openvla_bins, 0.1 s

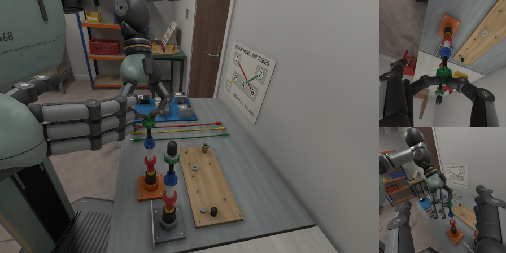R -151 -42 272, 38 -43 82, 90 39 -21, 126, tips 0 -75 145, 23 74 147, 0 74 147, -23 74 147. L -99 -16 442, 11 98 18, 84 -19 51, 5, tips 0 14 128, 23 -79 145, 0 -9 131, -23 -77 146. Base. Camera 503, 9 -82 -56

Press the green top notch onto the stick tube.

128 128 128 128 128 128 255 128 128 128 128 128 128 128 128 128 128 128 128 128 128 128 128 128 128 16 128 130 127 128 128 128 128 127 128 128 128 128 128 128 128
